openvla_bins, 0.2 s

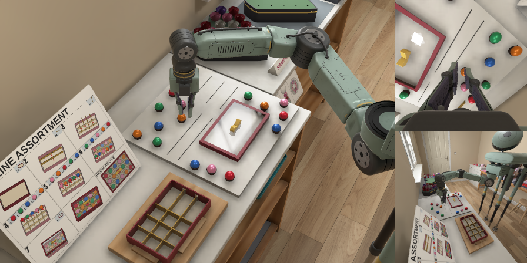R -38 -69 1514, 0 67 74, -100 2 -2, 14. Base. Camera 1183, 0 -66 -75

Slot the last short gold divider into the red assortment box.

130 102 151 129 146 149 30 128 128 128
